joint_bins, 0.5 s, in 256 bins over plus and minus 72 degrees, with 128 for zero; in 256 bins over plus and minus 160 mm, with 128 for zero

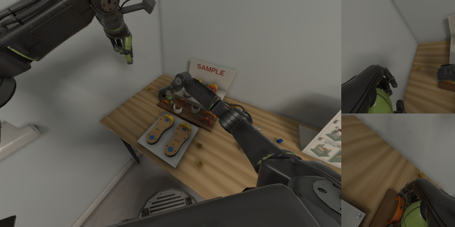R joints 60 19 -50 65 61 -65 -15, 631 -88 29, 0 0 -100, 70 71 0, 39, tips 15 10 124, 15 84 126, 6 44 69, -10 40 61, -21 40 55. L joints 107 18 -77 79 71 -93 58, 571 47 331, 0 0 -100, -100 0 0, 16, tips 17 -25 106, 17 -69 107, 6 -44 74, -10 -40 66, -21 -39 59. Torso joints 367. Base. Head -11 49. Camera 101 -16 533, 64 -13 -75, -20 -98 0

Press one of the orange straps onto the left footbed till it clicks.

132 131 129 136 128 120 134 66 128 128 128 128 128 128 128 128 124 128 129 125 127 129 126 128 128 128 128 128 128 128 43 128 128 128 128 128 128 128 128 128 128 128 128 128 128 128 128 128 128 128 128 128
